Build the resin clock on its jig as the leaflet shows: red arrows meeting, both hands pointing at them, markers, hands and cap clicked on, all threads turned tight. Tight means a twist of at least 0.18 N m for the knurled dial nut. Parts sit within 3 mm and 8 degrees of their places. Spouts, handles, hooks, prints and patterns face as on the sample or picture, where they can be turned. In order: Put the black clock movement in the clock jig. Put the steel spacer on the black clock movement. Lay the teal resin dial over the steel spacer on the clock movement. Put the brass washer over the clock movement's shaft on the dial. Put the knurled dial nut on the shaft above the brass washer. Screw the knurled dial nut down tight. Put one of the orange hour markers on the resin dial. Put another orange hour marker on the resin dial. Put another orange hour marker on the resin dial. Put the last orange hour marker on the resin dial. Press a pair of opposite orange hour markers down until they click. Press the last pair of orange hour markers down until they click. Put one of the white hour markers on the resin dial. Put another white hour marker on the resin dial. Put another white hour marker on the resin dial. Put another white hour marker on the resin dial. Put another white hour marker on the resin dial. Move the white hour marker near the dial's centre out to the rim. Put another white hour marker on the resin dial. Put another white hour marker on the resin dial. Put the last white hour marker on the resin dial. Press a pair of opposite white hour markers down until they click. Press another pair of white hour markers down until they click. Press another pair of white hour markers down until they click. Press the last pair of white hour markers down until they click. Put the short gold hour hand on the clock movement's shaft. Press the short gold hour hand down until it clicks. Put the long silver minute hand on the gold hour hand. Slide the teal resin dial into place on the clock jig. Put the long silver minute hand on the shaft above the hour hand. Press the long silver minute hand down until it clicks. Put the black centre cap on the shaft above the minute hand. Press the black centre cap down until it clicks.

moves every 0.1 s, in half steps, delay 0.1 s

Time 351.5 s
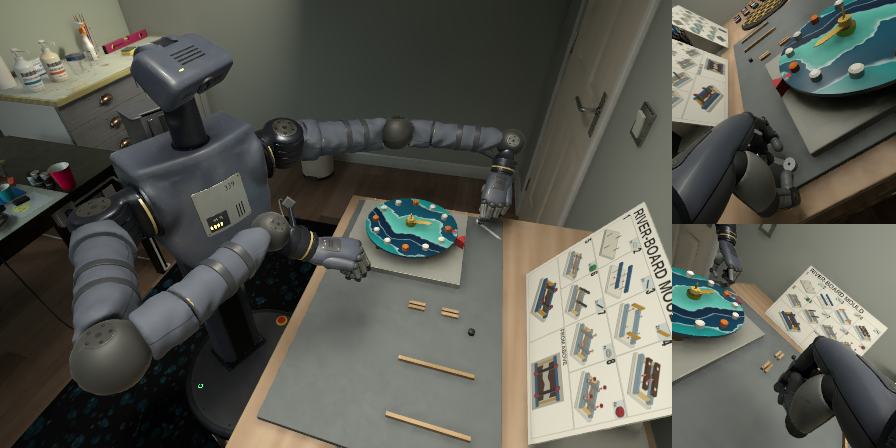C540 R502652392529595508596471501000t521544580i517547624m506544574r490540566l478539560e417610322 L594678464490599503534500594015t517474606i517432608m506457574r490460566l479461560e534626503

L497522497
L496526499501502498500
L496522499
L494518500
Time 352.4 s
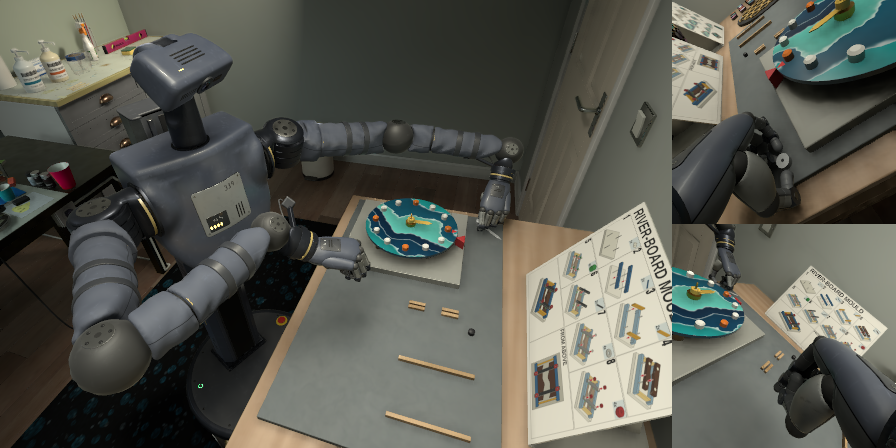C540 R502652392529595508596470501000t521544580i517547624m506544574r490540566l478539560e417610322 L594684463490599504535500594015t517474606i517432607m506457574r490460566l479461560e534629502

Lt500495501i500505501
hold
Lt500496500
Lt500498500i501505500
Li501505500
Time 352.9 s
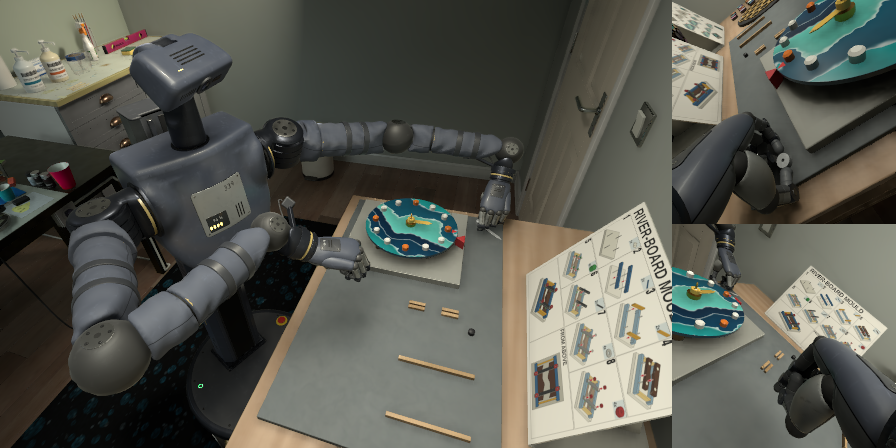C540 R502652392529595508596470501000t521544580i517547624m506544574r490540566l478539560e417610322 L594683463490599503535500594009t517470607i518436608m506457574r490460566l479461560e534629501

Lt500498500
Lt500497500
Lt500501499i500502499
Lt500499498i500504498m500500498r500500499l500500499
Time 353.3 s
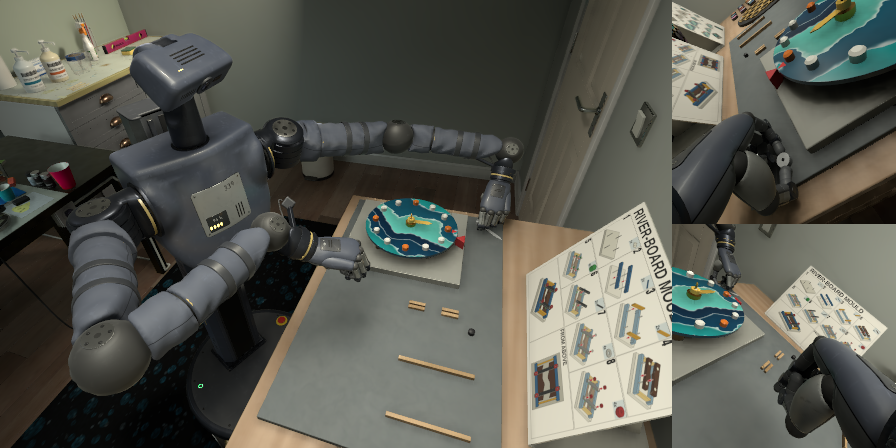C540 R502652392529595508596470501000t521544580i517547624m506544574r490540566l478539560e417610322 L595683463490599503535500594006t517468607i518438608m506457574r490460566l479461560e534629501

Lt501497498i501506497m500500497r500500497l500500497
Lt501495498m500500497l501500497
Lt501495498i501506498m500500497r500500497
Lt500495498m500500497r500500497l501499497
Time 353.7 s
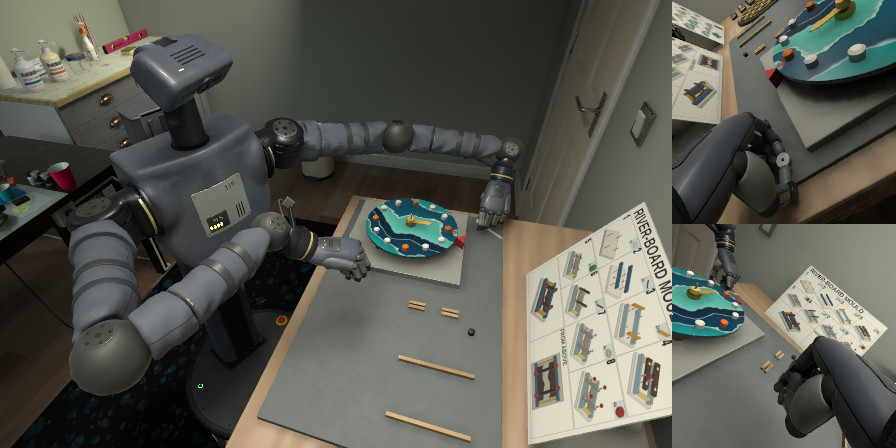C540 R502652392529595508596470501000t521544580i517547624m506544574r490540566l478539560e417610322 L595684463490599504535500594005t518468606i518439607m506457571r490460563l479461557e534629501

Lm500500497
Lm500500497r500500497l500500498
Lm500500497r500499497l500500498
hold
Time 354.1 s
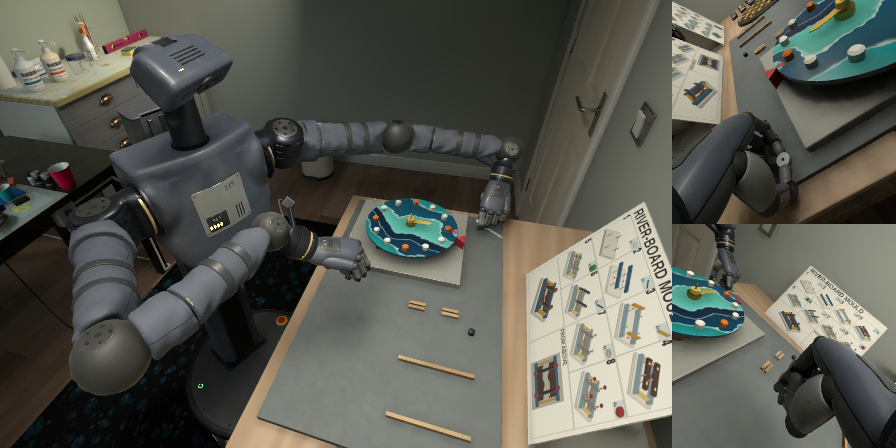C540 R502652392529595508596470501000t521544580i517547624m506544574r490540566l478539560e417610322 L595684463490599504535500594005t518468606i518439607m506457567r490460559l479460554e534629501

Lm500500497r500499498l500499498
L495500503
L495496503
L496492501m500499498r500499499l500499499
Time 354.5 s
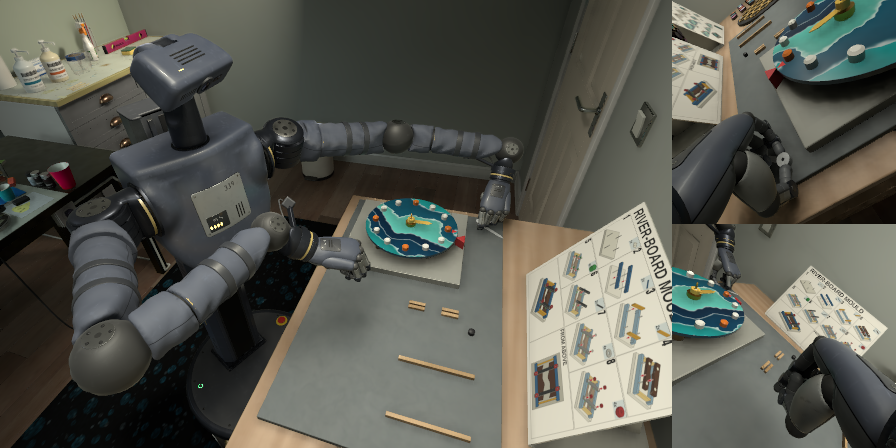C540 R502652392529595508596471501000t521544580i517547624m506544574r490540566l478539560e417610322 L595683463490599504535500594005t518467606i518439608m506457564r490459557l478459552e534628502

L494490500
L494482500
L496466501i501507497m500499500r499499499
L490446499500494500500
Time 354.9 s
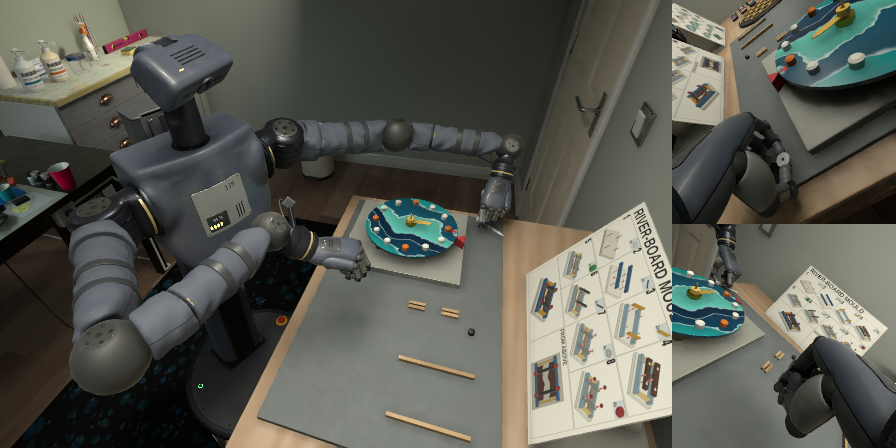C540 R502652392529595508596471501000t521544580i517547624m506544574r490540566l478539560e417610322 L595679463490599504535500594006t518467606i518439608m506455563r490458556l478458551e534627502

L478428497498482499500
L458434493498472499500e471474571
L437458488500468500500
L422480481500466500500
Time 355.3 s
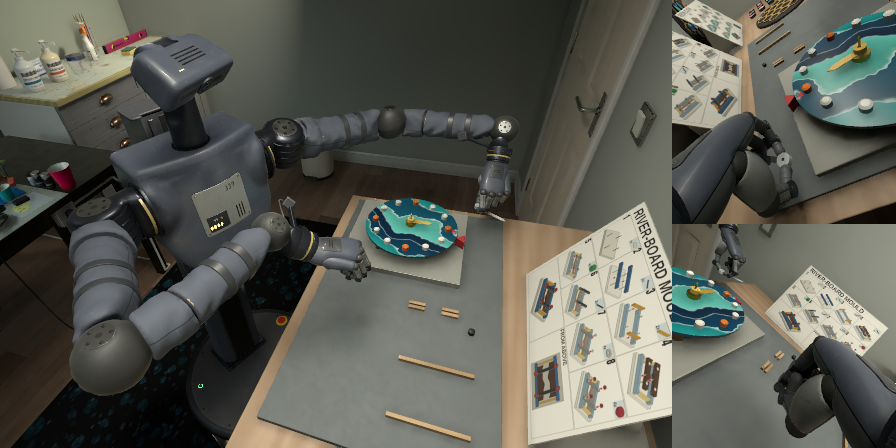C540 R502652392529595508596471501000t521544580i517547624m506544574r490540566l478539560e417610322 L589667462490599502521500598006t518468606i518439608m506455563r489457556l478458551e530623513

L414490479498462499500
L411494478498460499500
L409494477497460501500
L411494478497462501500
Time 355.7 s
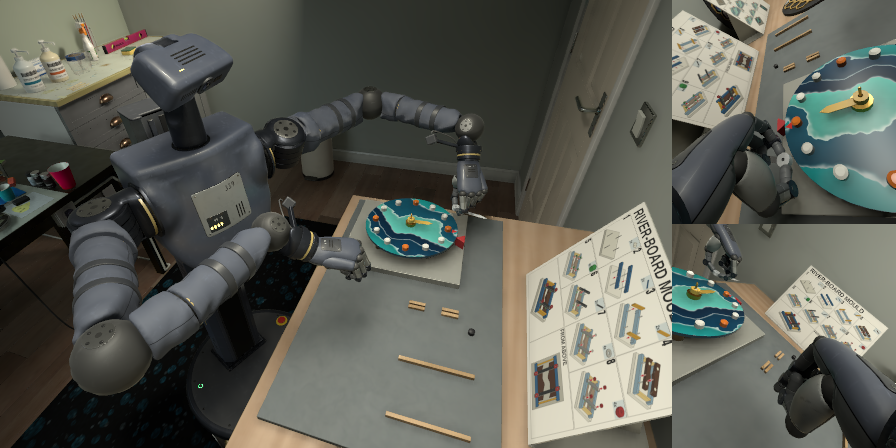C540 R502652392529595508596471501000t521544580i517547624m506544574r490540566l478539560e417610322 L569664456490600499490500599006t518468606i518439608m506455563r489457556l478458551e514614535

L412494478497462501500
L411494478500464500500
L405494476500470500500
L409492475497480501500e479490512
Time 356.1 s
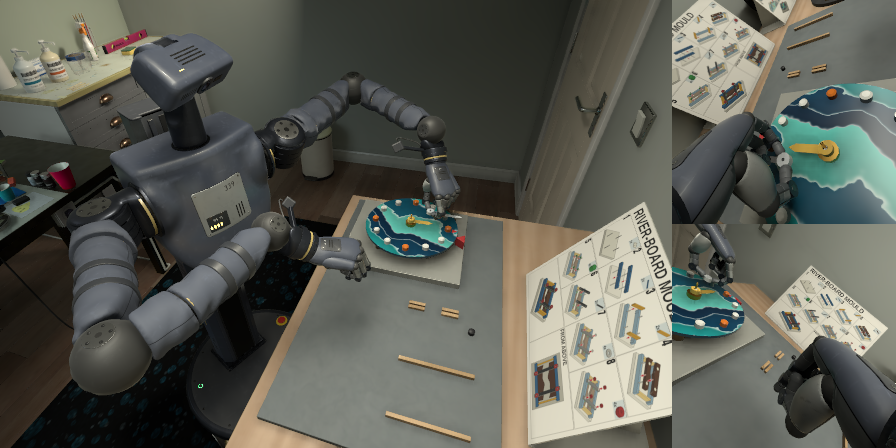C540 R502652392529595508596471501000t521544580i517547624m506544574r490540566l478539560e417610322 L553663452491600497467500594006t518468606i518439608m506455563r489457556l478458551e505608542

L428494481497490501500
L453498489
L476502496
hold
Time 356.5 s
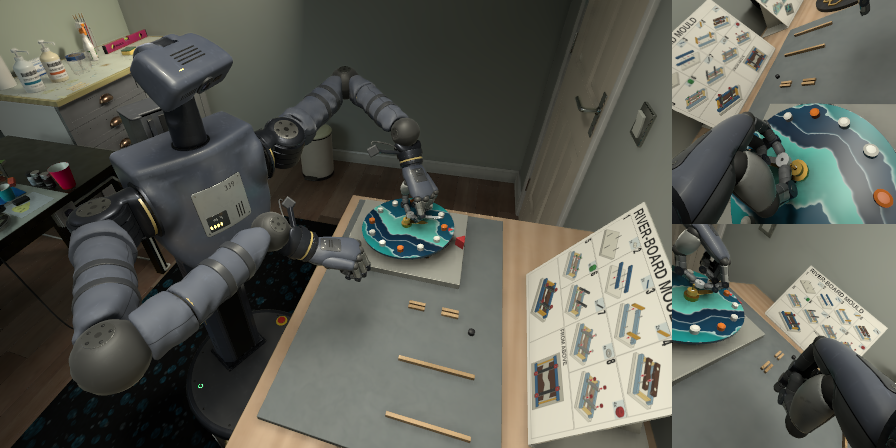C540 R502652392529595508596471501000t521544580i517547624m506544574r490540566l478539560e417610322 L540661448491600495461501592006t517467606i518439608m506455563r489457556l478458551e499604546

L493504502
hold
hold
hold
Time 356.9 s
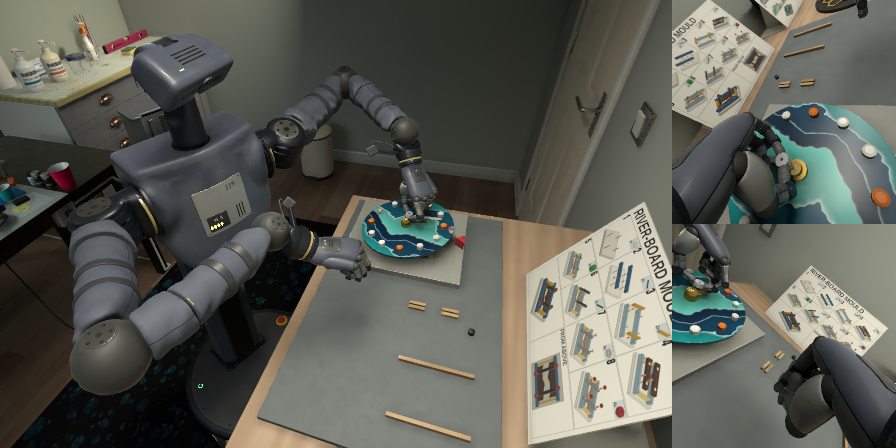C540 R502652392529595508596471501000t521544580i517547624m506544574r490540566l478539560e417610322 L540661448491599495461501592006t516467606i518439608m506455563r489457556l478458551e499604546

L492508504502504501500
L492512504502508501500
L494520504500510500500
L499524504t499497499i501506497
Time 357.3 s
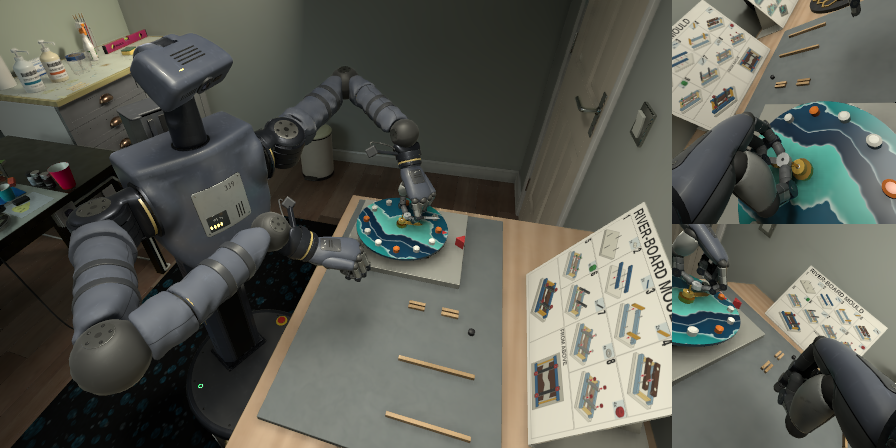C540 R502652392529595508596471501000t521544580i517547624m506544574r490540566l478539560e417610322 L539663448490599496465500594006t518467606i518439608m506455563r489457556l478458551e499605545

L499524502500504500500
L499518502
L497514503t500497499i501507497
hold
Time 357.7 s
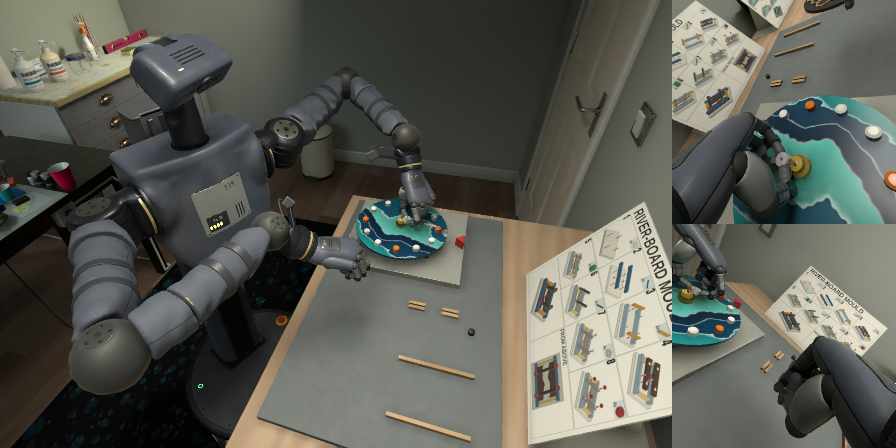C540 R502652392529595508596470501000t521544580i517547624m506544574r490540566l478539560e417610322 L539666449491599496466501594005t517467605i518439607m506455563r489457556l478458551e500605545

hold
hold
L497500501
L495490503
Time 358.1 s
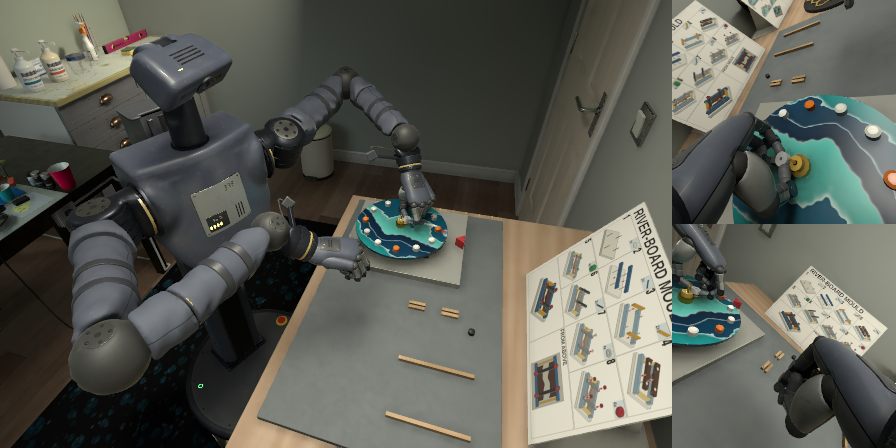C540 R502652392529595508596470501000t521544580i517547624m506544574r490540566l478539560e417611322 L539666449490599496467500594005t517467605i518439607m506455563r489457556l478458551e500605545

L495482503
L495476503
L495484503
hold
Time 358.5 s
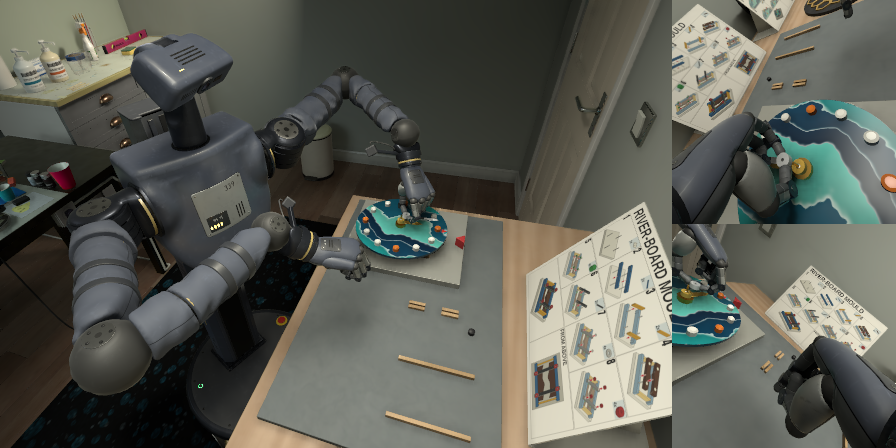C540 R502652392529595508596471501000t521544580i517547624m506544574r490540566l478539560e417610322 L538662449490599496466500594006t517467606i518440608m506455563r489457556l478458551e499604546

L499500502
hold
hold
L502502501
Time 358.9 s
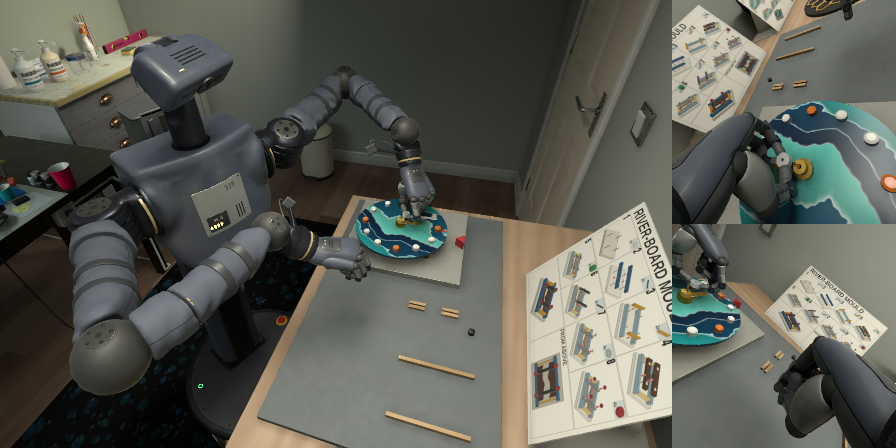C540 R502652392529595508596471501000t521544580i517547624m506544574r490540566l478539560e417610322 L538661449490599496466500594006t517467606i518440608m506455563r489457556l478458551e499604546

L504504499
L506506500
L504510501500502500500
L501516503
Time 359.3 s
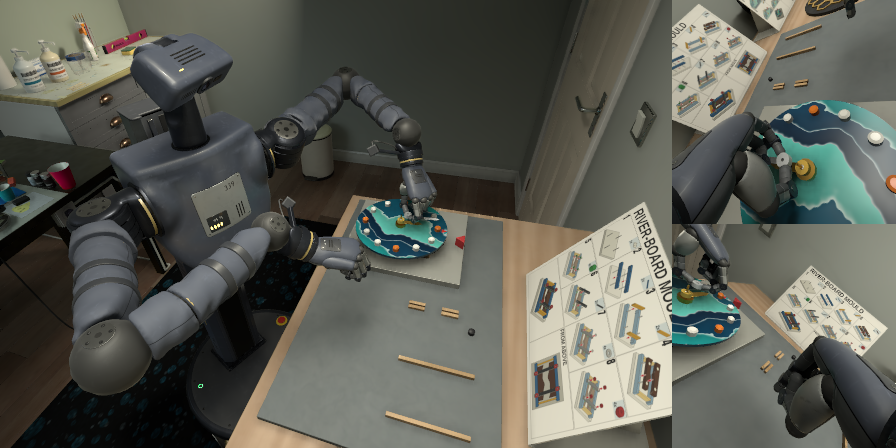C540 R502652392529595508596471501000t521544580i517547624m506544574r490540566l478539560e417610322 L540662448490599497467500594006t517467606i518440608m506455563r489457556l478458551e500605545

L499522502
L497520501
L497516501
L497510501
